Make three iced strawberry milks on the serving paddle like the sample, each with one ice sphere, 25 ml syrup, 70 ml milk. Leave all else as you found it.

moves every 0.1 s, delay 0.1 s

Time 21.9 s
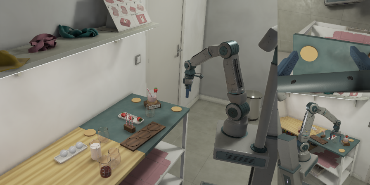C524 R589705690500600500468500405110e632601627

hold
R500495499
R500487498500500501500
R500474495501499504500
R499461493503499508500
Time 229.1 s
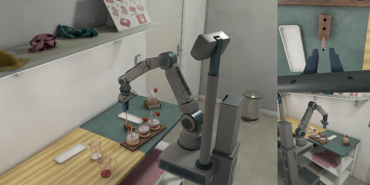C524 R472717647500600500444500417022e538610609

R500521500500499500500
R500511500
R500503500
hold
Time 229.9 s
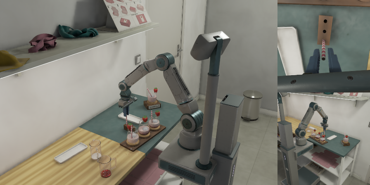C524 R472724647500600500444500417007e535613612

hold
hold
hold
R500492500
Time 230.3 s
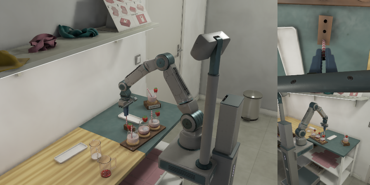C524 R472724647500600500444500417007e535613612

R500481500
R501466499
R504456496500498500500
R510454489500492499500
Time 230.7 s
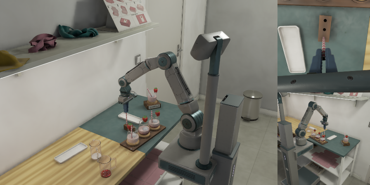C524 R472715647500600500445500417007e537611610

R516458482499486499500
R522466475499483498500
R526472471499482498500
R528478468500481497500
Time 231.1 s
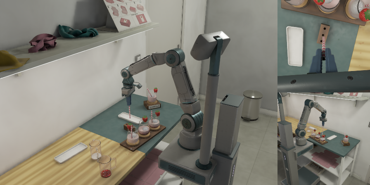C524 R480698639502600499462500407007e548604601

R528481467500481498500
R529486468500483498500
R528492469500486498500
R520502478500491498500
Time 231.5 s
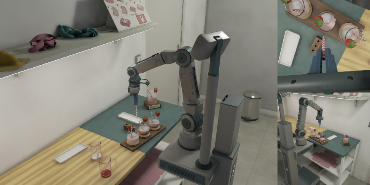C524 R492691626504600501487501401007e560598588

R510510488499496499500
R504510496
hold
hold
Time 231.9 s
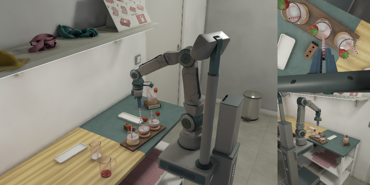C524 R496694622505600500493501400007e564597583

hold
hold
hold
R500501500
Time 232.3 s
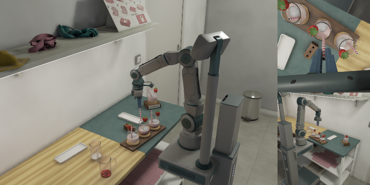C524 R496694622505600500493501400007e564597583

R500507501
R500515501
R500526500
R500534500
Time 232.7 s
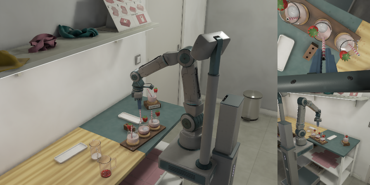C524 R496698622505600500493501400007e563597584

R500533500
R500528501
R500524500
R500522500
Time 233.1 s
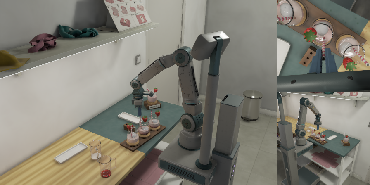C524 R496711622505600500493500400007e558599589

R500520501
R500516501
R501510500
hold
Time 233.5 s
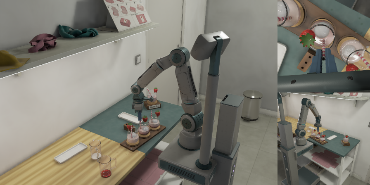C524 R496719622505600500493500400007e553600593

hold
R500500500
hold
R500500500500500500523
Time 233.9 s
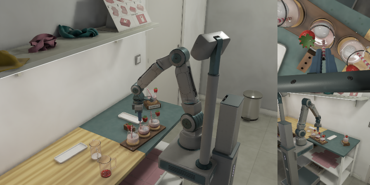C524 R497719622505600500493501400007e553600594

hold
hold
hold
R500498500
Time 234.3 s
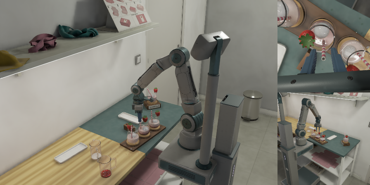C524 R497719622505600500493501400030e553600594

R499492500
R500484499
R502471497
R507462494
